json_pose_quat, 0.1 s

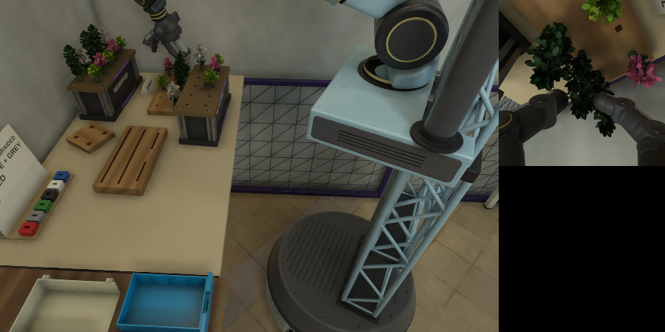R 826 -130 937, -5 -33 -94, 98 -21 3, 28, tips 0 -28 175, 30 120 161, 0 24 177, -30 120 161. Base. Camera 10 777 1521, 35 -62 -70, -87 -49 0
{"arm": {"position": [0.826, -0.130, 0.937], "rotation": [0.118, 0.769, 0.616, -0.124], "gripper": 0.028, "thumb": [0.000, -0.028, 0.175], "index": [0.030, 0.120, 0.161], "middle": [0.000, 0.024, 0.177], "ring": [-0.030, 0.120, 0.161]}, "base": [0.000, 0.000, 0.000]}

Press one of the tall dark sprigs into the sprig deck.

{"arm": {"position": [0.826, -0.131, 0.937], "gripper": 0.010, "thumb": [0.000, -0.011, 0.169], "index": [0.030, 0.112, 0.167], "middle": [0.000, 0.001, 0.168], "ring": [-0.030, 0.112, 0.167]}}
